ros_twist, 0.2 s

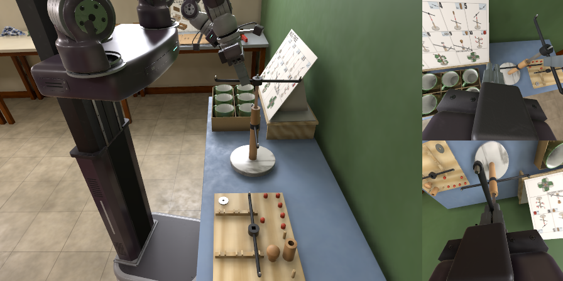R 360 105 341, 35 1 -93, -14 99 -4, 8. L 311 286 369, 77 -9 -63, -11 -99 1, 4. Base. Camera 446 -699 686, -20 79 -58, 97 22 -4

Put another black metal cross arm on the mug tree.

right_twist: {linear: {x: -0.002, y: -0.003, z: -0.022}, angular: {x: 0.00, y: 0.00, z: 0.00}}
right_gripper: {position: 0.000}
left_twist: {linear: {x: 0.000, y: 0.000, z: 0.000}, angular: {x: 0.00, y: 0.00, z: 0.00}}
left_gripper: {position: 0.007}
cmd_vel: {linear: {x: 0.000, y: 0.000}, angular: {z: 0.00}}
